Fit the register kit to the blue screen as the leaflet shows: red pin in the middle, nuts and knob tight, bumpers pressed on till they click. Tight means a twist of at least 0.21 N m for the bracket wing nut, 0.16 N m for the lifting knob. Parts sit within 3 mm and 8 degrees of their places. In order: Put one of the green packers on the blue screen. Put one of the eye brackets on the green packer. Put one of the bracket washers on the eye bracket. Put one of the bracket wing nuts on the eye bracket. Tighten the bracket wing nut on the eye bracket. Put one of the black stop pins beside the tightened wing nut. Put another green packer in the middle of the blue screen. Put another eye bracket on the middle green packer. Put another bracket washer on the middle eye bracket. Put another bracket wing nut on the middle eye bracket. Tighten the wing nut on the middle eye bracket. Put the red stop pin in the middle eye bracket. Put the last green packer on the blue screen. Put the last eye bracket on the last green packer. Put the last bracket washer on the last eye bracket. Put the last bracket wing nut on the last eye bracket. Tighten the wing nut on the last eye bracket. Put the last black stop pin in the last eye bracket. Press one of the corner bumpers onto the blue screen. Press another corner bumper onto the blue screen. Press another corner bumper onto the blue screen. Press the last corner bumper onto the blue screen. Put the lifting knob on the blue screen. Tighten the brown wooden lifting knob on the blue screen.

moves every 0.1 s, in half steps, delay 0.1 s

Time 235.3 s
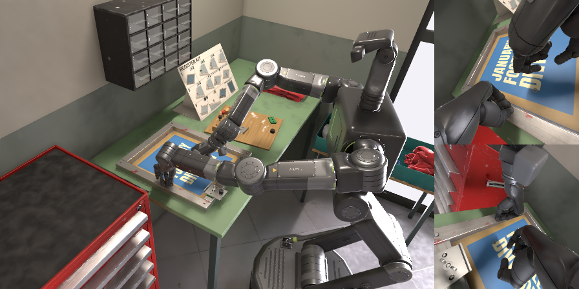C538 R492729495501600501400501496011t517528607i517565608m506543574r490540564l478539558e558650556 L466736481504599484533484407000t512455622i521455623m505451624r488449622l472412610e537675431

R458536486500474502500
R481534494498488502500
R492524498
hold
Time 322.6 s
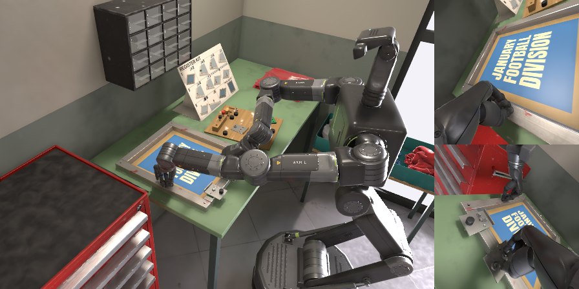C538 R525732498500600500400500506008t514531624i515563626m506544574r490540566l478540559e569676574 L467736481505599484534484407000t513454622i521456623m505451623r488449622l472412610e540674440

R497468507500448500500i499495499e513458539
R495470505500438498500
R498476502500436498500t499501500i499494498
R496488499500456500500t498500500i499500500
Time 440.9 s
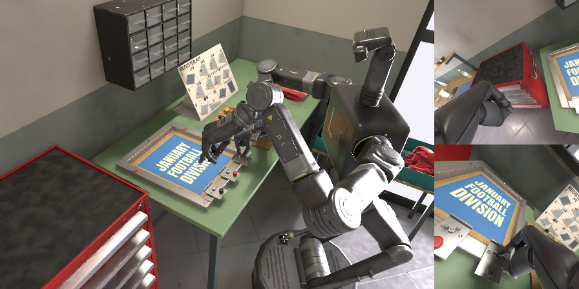C538 R539731528500600500416500554005t515530625i516557627m506545565r490542557l478541552e567664591 L509646421500600500600500499000t513452621i521455623m505449625r488449622l472412610e574642369

Rt500503499i500501499m500500505r500498506l501499504
Rt500504500m500500502r500499505l501499504
Rt500503500m500500502
R502496500m500500502r500500502
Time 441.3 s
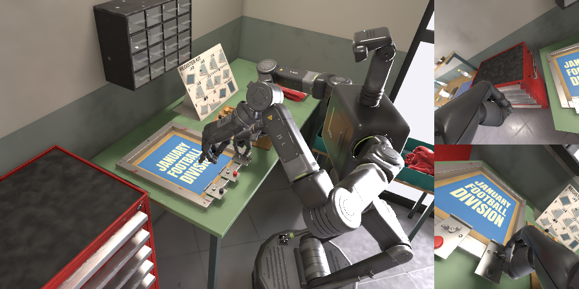C538 R539731528500600500416500554009t515530624i515563625m506543572r490540564l479539558e567664591 L509646421500600500600500499000t513452621i521455623m505449625r488449622l472412610e574642369

R502494500r500500501l500500501
R502490500
R502488500
R502490500
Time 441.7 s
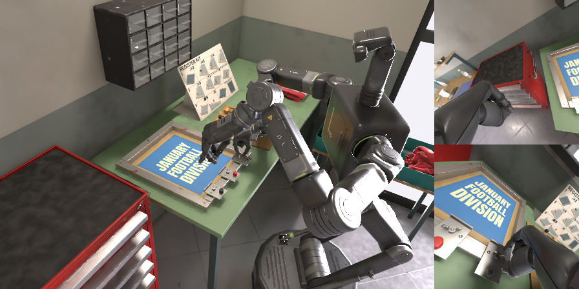C538 R539730528500600500416500554007t515531625i516563625m506543574r490540566l479539559e567664591 L509646421500600500600500499000t513452621i521455623m505449625r488449622l472412610e574642369

hold
hold
hold
R502492500500484500500
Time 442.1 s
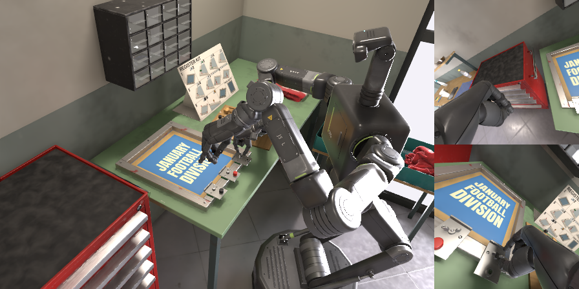C538 R539729528500600500416500554007t515531625i516563625m506543574r490540566l479539560e567663591 L509646421500600500600500499000t513452621i521455623m505449625r488449622l472412610e574642369

R502490498500466500500
R500488490500438500500e533476539
R498490479500416500500e542470547
R500492482500406500500e554470555
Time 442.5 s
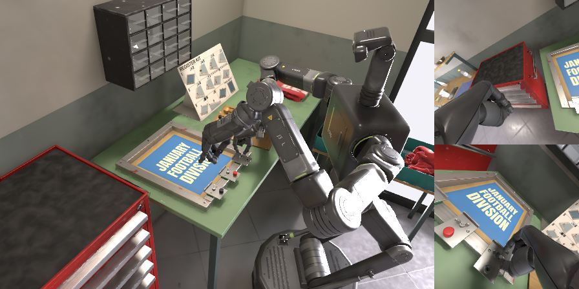C538 R539728527501600500404500529007t515531625i516563625m506543574r490540566l479539560e570661595 L509646421500600500600500499000t513452621i521455623m505449625r488449622l472412610e574642369

R502496492500406500500e564478557
R502498500498406502500e569476554
R502498502498406502500
R502496502498406500500
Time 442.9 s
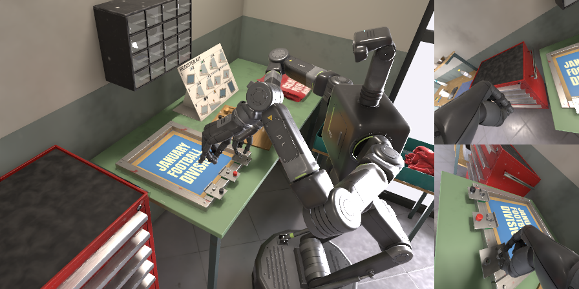C538 R539727525500600501406501467007t515531625i516563625m506543574r490540566l479539560e580656605 L509646421500600500600500499000t513452621i521455623m505449625r488449622l472412610e574642369

R502498500498410500500e520454510
R500496498498422500500
R498496500498434500500
R500498500498440500500i500499500
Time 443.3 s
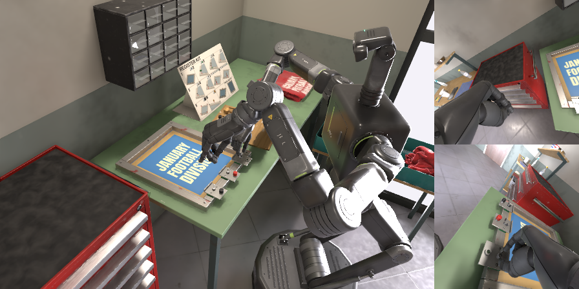C538 R539727525500600501437501422008t515531625i515563625m506543574r490540566l479539560e586648608 L509646421500600500600500499000t513452621i521455623m505449625r488449622l472412610e574641369

R500498500498440502500e494504497
R502498498500438500500e494544501
R507498497500436500500
R507498497500426500500
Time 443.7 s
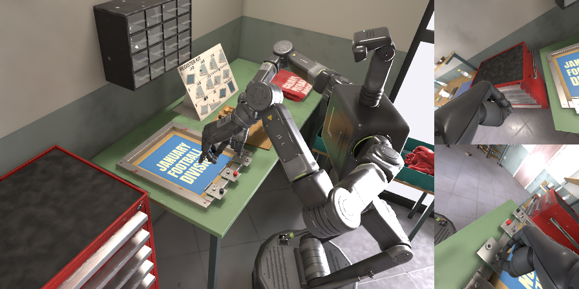C538 R538727526500600501472501404008t515531625i515563626m506543574r490540566l479539560e584647607 L509646421500600500600500499000t513452621i521455623m505449625r488449622l472412610e574642369

R506498499500416500500i500498500
R504504499498420500500
R504512499498434500500
R504520501
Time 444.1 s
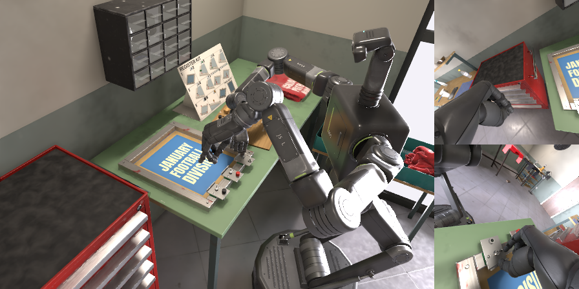C538 R538727525500600499522500402007t515531625i515562626m506543574r490540566l479539560e579655604 L509646421500600500600500499000t513452621i521455623m505449625r488449622l472412610e573642369

R507528503502496498500
R509528506502534498500
R509520506502564498500i500503501e533488527
R504506503502580500500i500503501e539476530
